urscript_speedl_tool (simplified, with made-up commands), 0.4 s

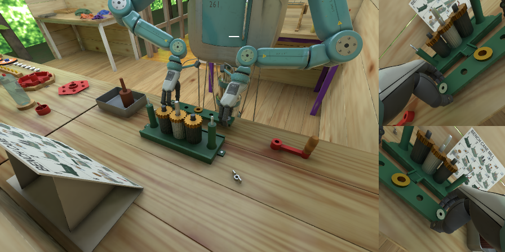R -98 439 682, 0 100 0, -50 0 -86, 42, tips 15 18 124, 21 74 125, 4 75 125. L 114 440 557, 0 100 0, 51 0 86, 42, tips 15 -19 124, 20 -75 125, 4 -76 125. Base. Camera 484, -4 64 76, 100 7 0

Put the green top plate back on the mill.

right: speedl(in_tool([0.002, 0.004, -0.223, 0.00, 0.00, 0.00]), a=5)
right: rq_move(183)
right: set_thumb([0.000, 0.000, 0.000])
right: set_index([0.000, 0.000, 0.000])
right: set_middle([0.000, 0.000, 0.000])
left: speedl(in_tool([0.001, -0.003, -0.223, 0.00, 0.00, 0.00]), a=5)
left: rq_move(182)
left: set_thumb([0.000, 0.000, 0.000])
left: set_index([0.000, 0.000, 0.000])
left: set_middle([0.000, 0.000, 0.000])
set_base([0.000, 0.000, 0.000])
